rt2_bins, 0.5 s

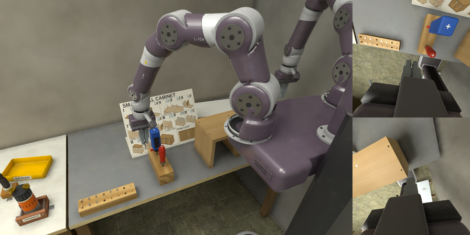R 384 -273 1123, -1 0 -100, -20 -98 0, 0. L 365 430 1072, 0 2 -100, 2 -100 -2, 6. Base. Camera -324 548 1659, 77 -29 -57, -36 -93 -2

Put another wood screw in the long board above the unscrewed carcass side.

0 128 128 128 128 128 128 255 154 20 137 128 127 126 255 128 128 128
